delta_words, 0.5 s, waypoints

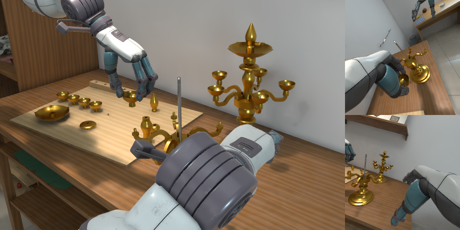R 95 387 566, 3 86 51, 65 -41 64, 119, tips 21 -14 152, 30 130 154, 6 130 155. L -118 395 994, 7 100 -1, -91 7 40, 42, tips 22 -26 153, 33 -88 155, 8 -89 154. Base. Camera 664, -1 42 91, 100 3 0

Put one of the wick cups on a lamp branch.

R right 0 tipaway 0t500500500i500500500 L right 54 up 3 near 157 cw 17 tipright 1 close 15t501490499i499507499m501504499 B500500500
